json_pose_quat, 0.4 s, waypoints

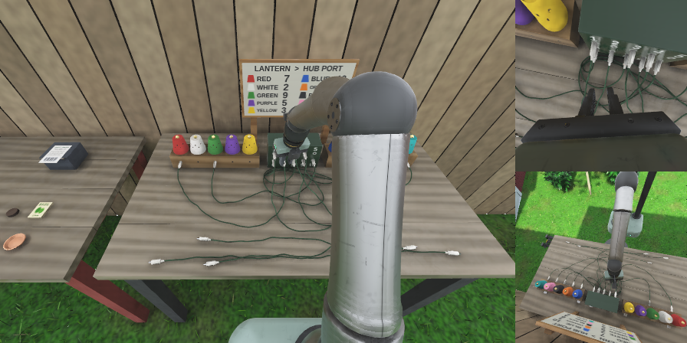R 621 46 133, 25 7 -97, 28 -96 0, 22. Base. Head 0 46. Camera 13 150 703, 70 0 -72, 0 -100 0
{"arm": {"position": [0.621, 0.046, 0.133], "rotation": [0.020, -0.982, -0.141, -0.128], "gripper": 0.022}, "base": [0.000, 0.000, 0.000], "head": [0.000, 0.799]}

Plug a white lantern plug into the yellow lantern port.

{"arm": {"position": [0.514, 0.126, 0.127], "rotation": [0.045, -0.928, -0.349, -0.121]}}
